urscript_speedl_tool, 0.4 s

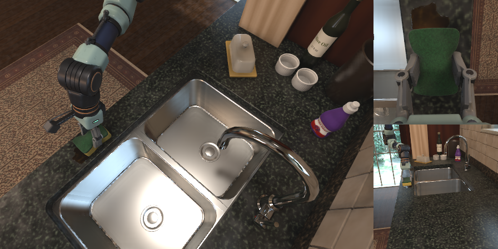R -288 598 238, -23 94 -26, -75 0 66, 47. Base. Camera 836, 2 90 43, 100 -2 0

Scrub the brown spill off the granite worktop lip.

speedl(in_tool([0.103, 0.004, 0.039, 0.00, 0.00, 0.00]), a=5)
rq_move(136)
set_base([0.000, 0.000, 0.000])
